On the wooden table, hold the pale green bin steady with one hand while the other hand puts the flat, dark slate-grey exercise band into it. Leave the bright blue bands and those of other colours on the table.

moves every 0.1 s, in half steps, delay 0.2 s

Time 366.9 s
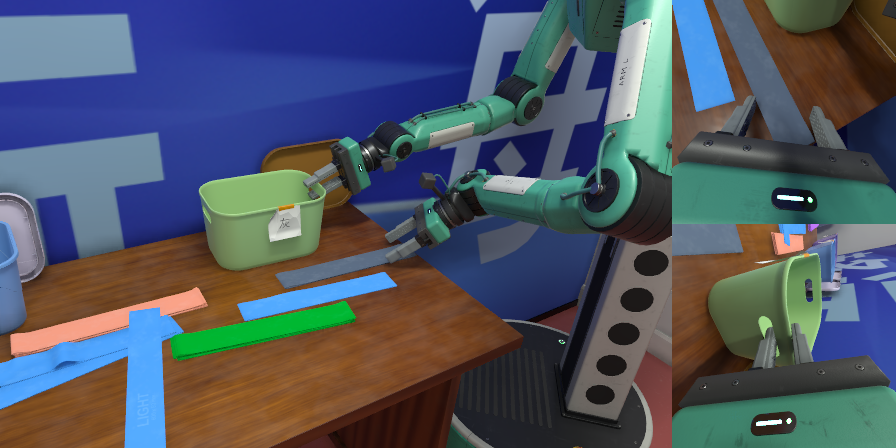C529 R490622502418538457466407482021e615588572 L532646489424565506508500600073e598573404

L501508502
L501508502
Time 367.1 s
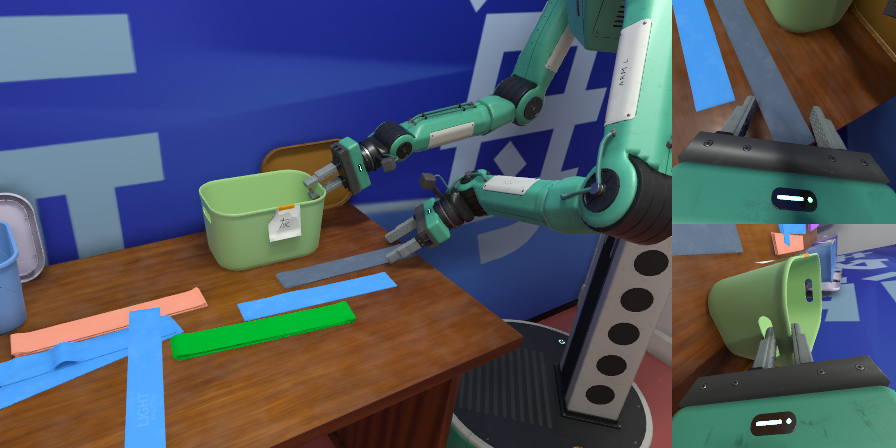C529 R490622502418538457466407482021e615588572 L532646489424565506508500600073e598573404

L503508500
L503508500
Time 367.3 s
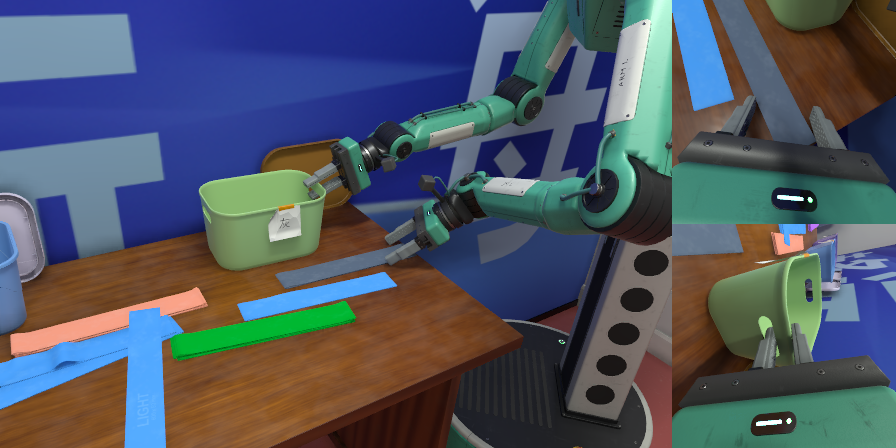C529 R490622502418538457466407482021e615588572 L532647489424565506508500600073e598574404

L503498500
R501498502
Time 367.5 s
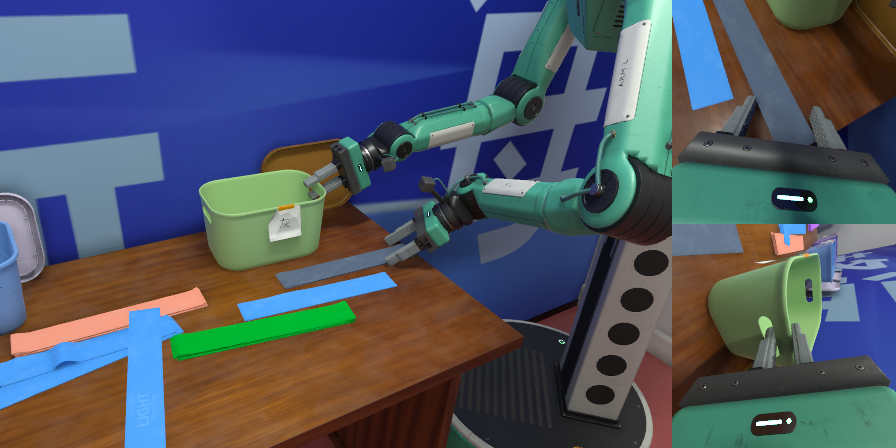C529 R490622502418538457466408482021e615588572 L532648489424564506508500600073e598574404

hold
hold
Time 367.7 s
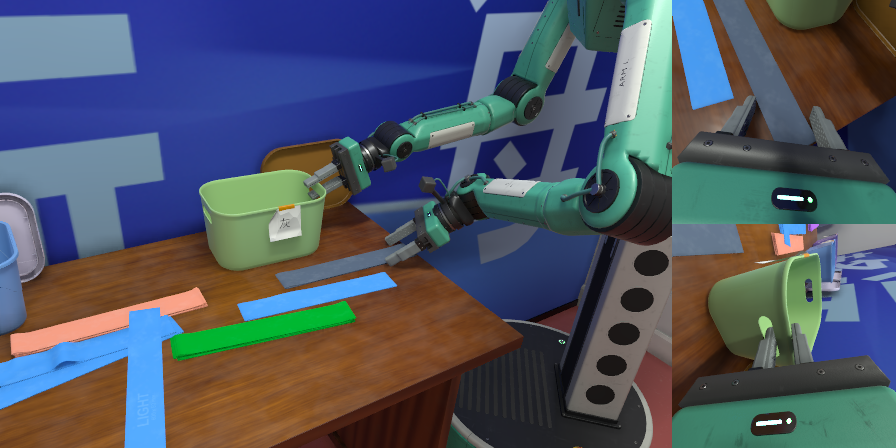C529 R490622502418538457467407482021e615588572 L532648489424564506508500600073e598574404

hold
hold
L501498502500500500460
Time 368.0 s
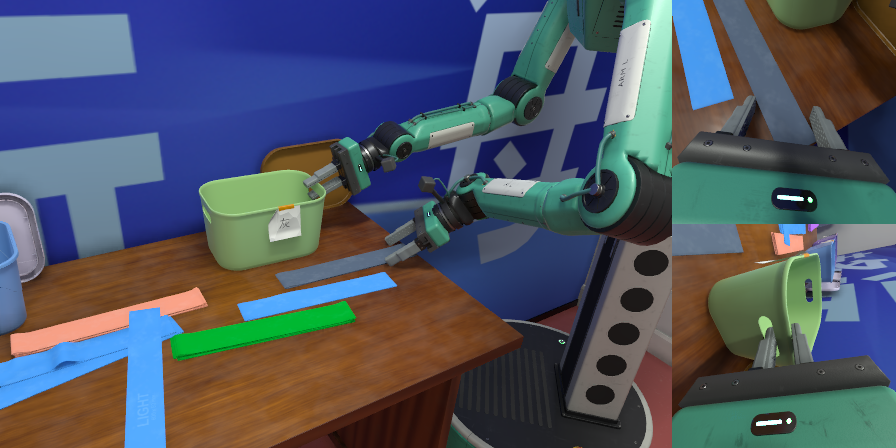C529 R490622502418538457466407482021e615588572 L532647489424565506508500600073e598574404

L500498500500500500460
L498498501498500501460
L498498501498500501490
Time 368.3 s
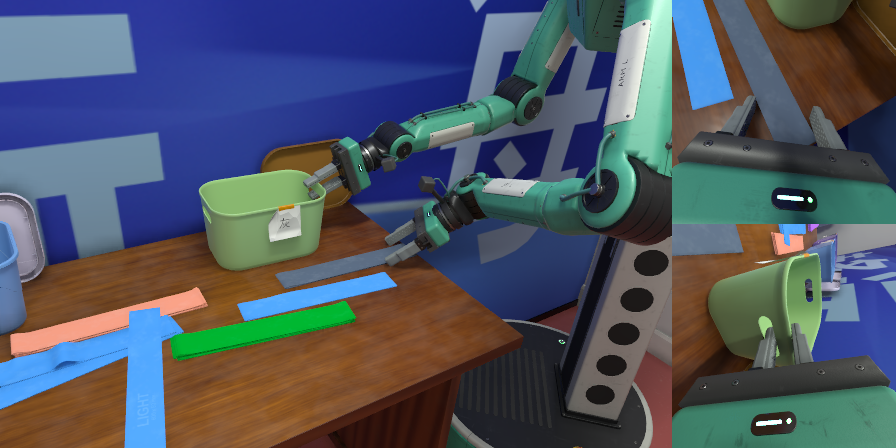C529 R490622502418538457466407482021e615588572 L532648489424565506508500600063e598574404

L500498503500500500490
L498498501500500500490
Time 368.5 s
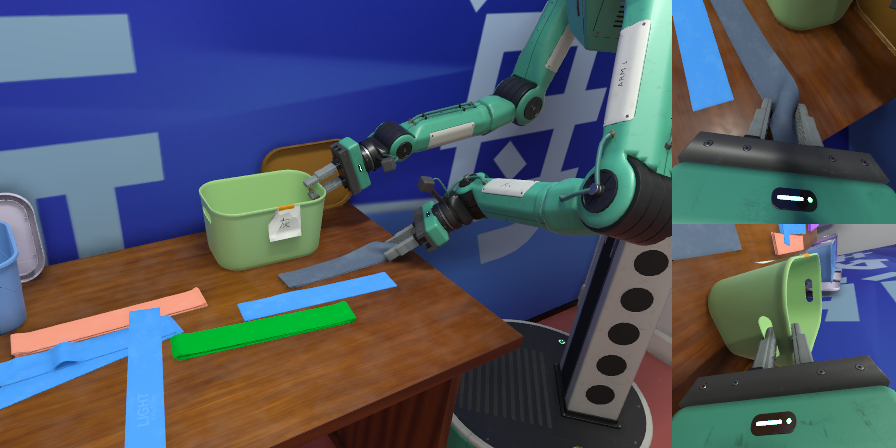C529 R490622502418538457466407482021e615588572 L532647489424564506508500600034e598574404

L498498501500500500490
L501498502500500500490
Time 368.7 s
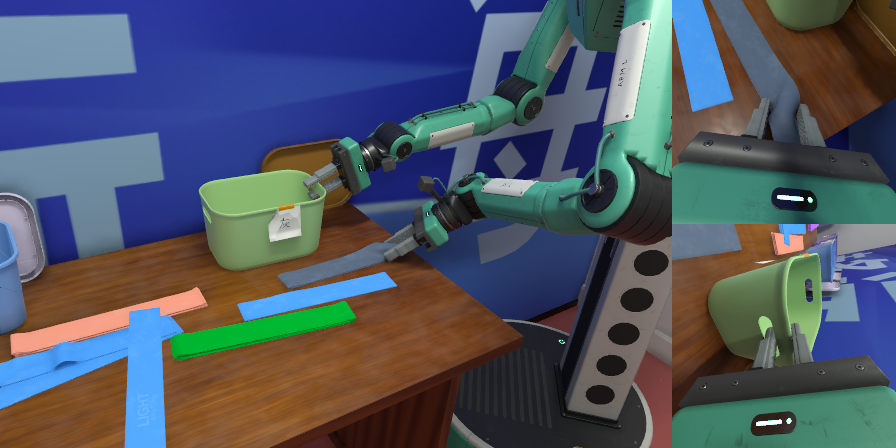C529 R490622502418538457466407482021e615588572 L531647489424564506508500600023e598574405

L503498500501500502490
L503498500501500502493
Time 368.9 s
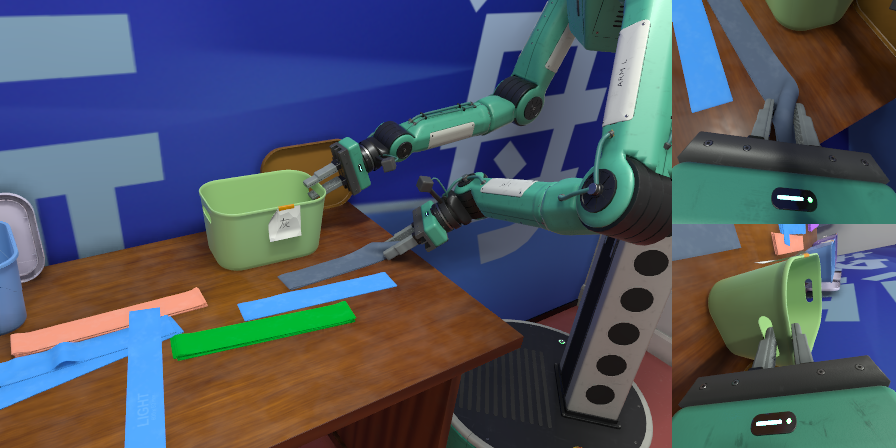C529 R490622502418538457466407482021e615588572 L531647489424565506508500600018e598574405

L503498500500500500491
L501498502500500500493
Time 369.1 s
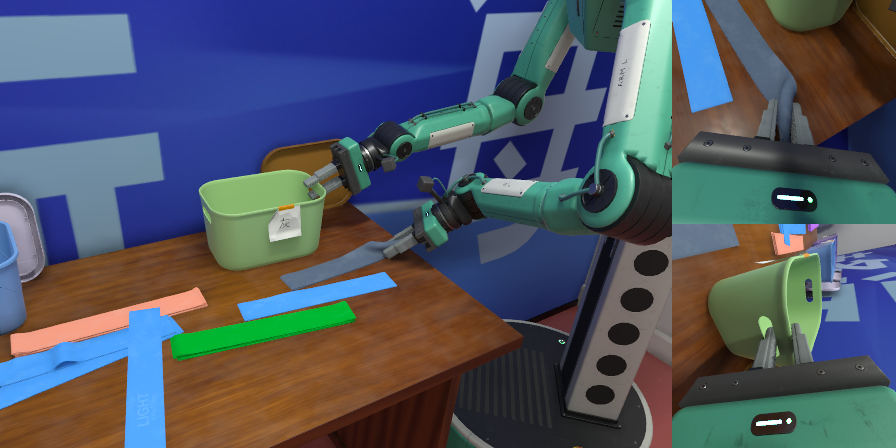C529 R490622502418538457466407482021e615588572 L531647489423564506508500600015e598574404

L501498502500500500494
L501498502500500500494
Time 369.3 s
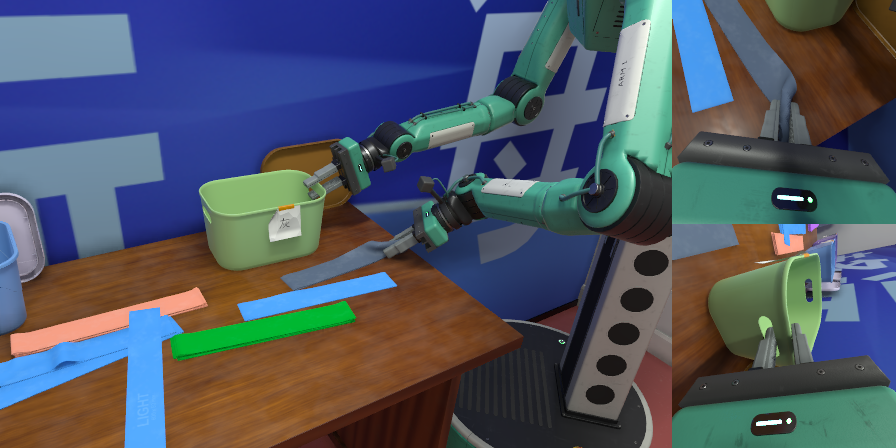C529 R490622502418538457466407482021e615588572 L531647489424564506508500600012e598574404

L501498502500500500495
L501498502500500500495
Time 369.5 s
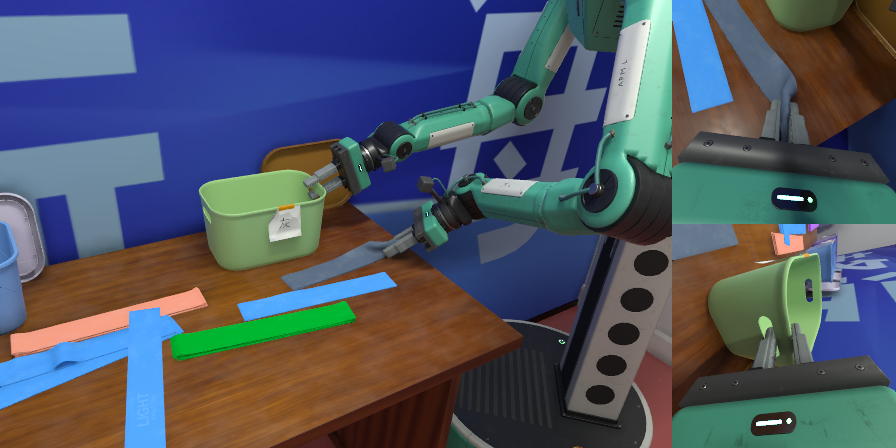C529 R490622502418538457466407482021e615588572 L531647489424564506508500600010e598574404

L503498500500500500495
hold
R504496502 L503500500
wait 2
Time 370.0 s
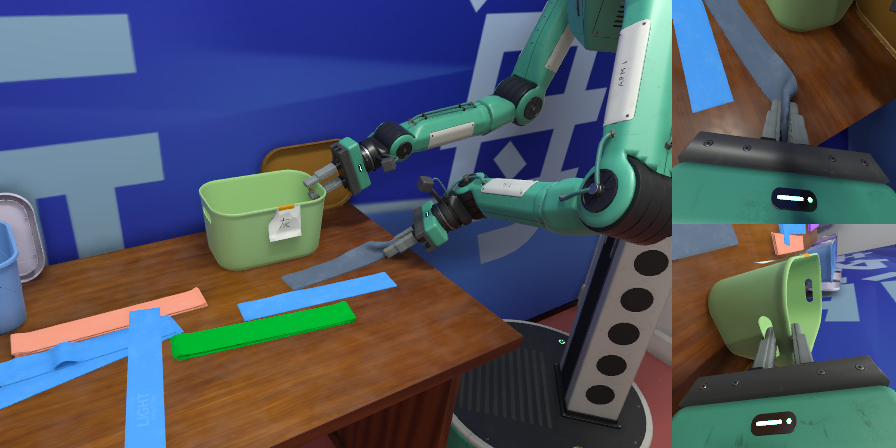C529 R490622502418538457466408482021e615588572 L531647489424564506508500600010e598574404

hold
L503466488
L502434473
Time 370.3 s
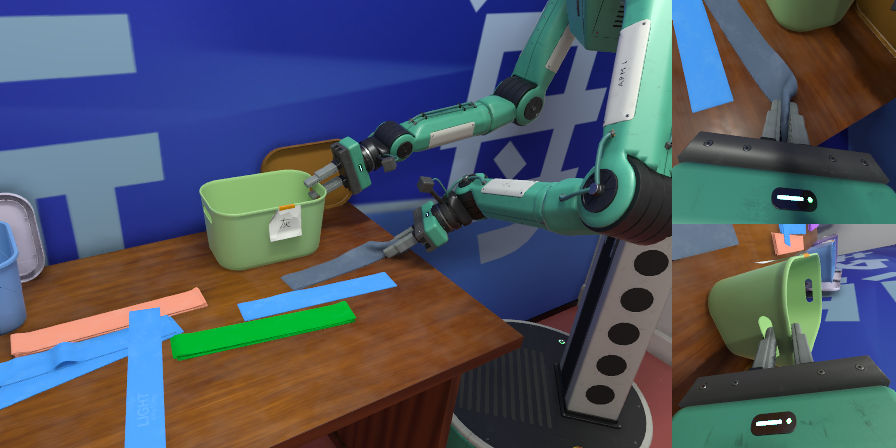C529 R490622502418538457466408482021e615588572 L531647489424564506508500600010e598574404

L496414465
L490406465498502501500
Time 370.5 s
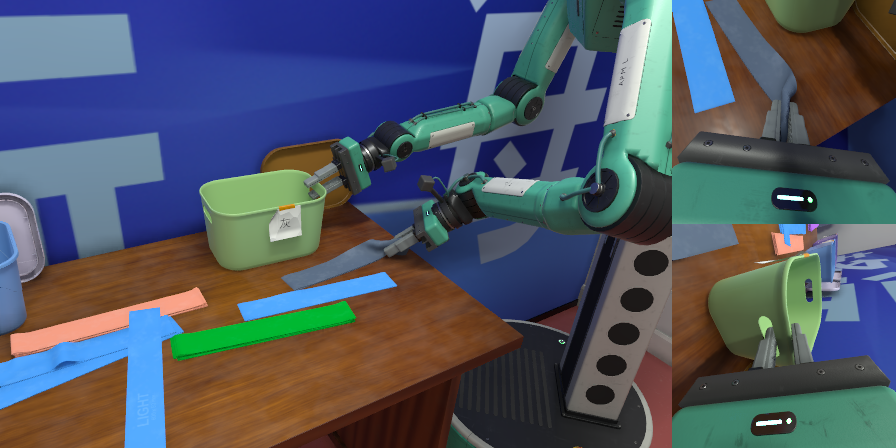C529 R490622502418538457466407482021e615588572 L531645488424564506508500600010e598572402

L483402465
L477402467
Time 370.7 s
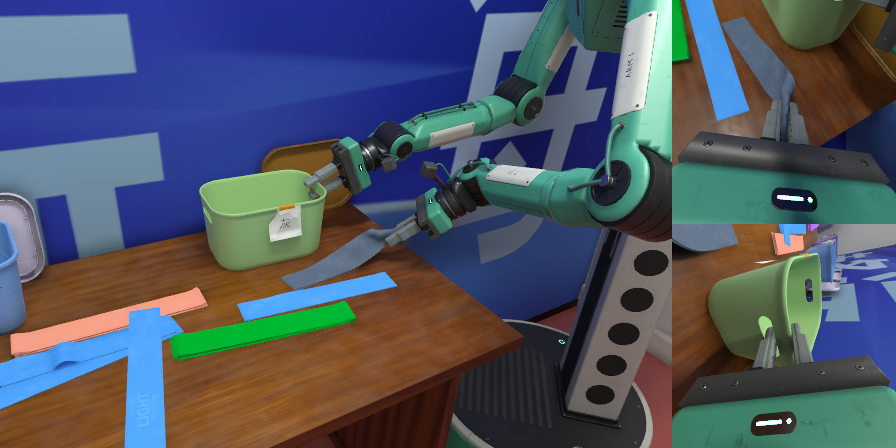C529 R490622502418538457466408482021e615588572 L531636484424564506508499600010e597567396

L469404471500502500500
L462406471
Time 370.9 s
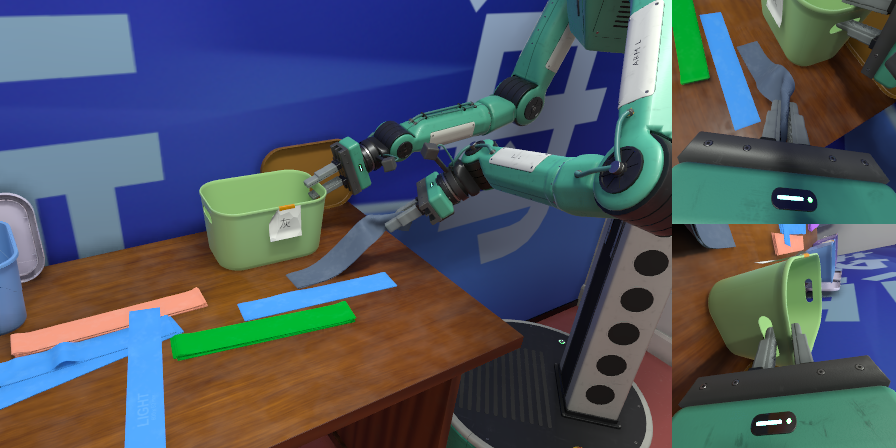C529 R490622502418538457466408482021e615588572 L529625479424564507509500600010e594561391

L459408471500502500500
L459408474
